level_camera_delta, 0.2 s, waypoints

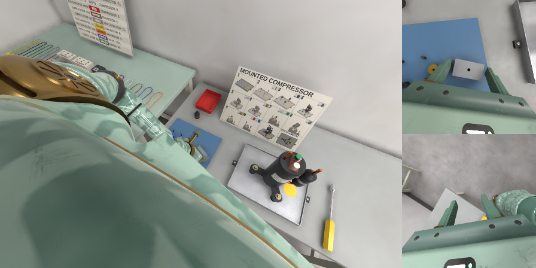R 579 428 -209, 9 93 -35, -96 -1 -28, 55. L -2 702 320, 42 85 33, 62 0 -79, 79. Base. Head 44 59. Camera 748, 0 86 51, 100 0 0

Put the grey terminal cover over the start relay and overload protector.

R500500500 L500502499 B500500500 E499500
